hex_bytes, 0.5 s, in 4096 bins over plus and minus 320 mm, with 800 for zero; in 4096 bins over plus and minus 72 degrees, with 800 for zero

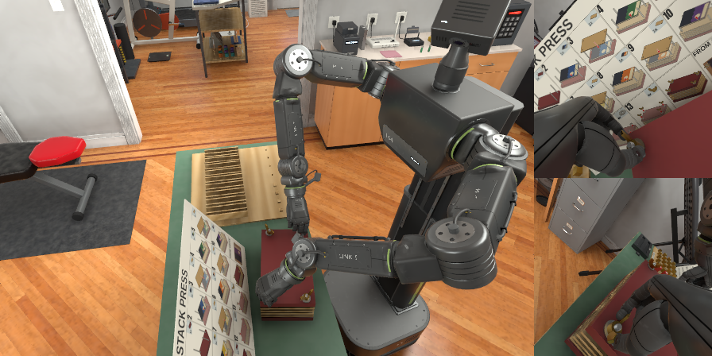R 91 798 632, 0 100 0, 14 0 -99, 6, tips 7 26 103, 14 53 104, 5 37 57, -8 34 51, -17 33 46. L -7 796 415, 0 100 0, 97 0 24, 8, tips 23 -27 103, 12 -57 105, 5 -36 58, -8 -34 51, -18 -33 47. Base. Camera 922, -1 68 74, 100 2 0

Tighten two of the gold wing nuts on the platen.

7F67F58078018016F0FFF7F98088008008007FF8008008008018067F37FE8087FB7FB7FF7FF8008046EAEF88008008008008008008018008087FA8018027FE802806800800800
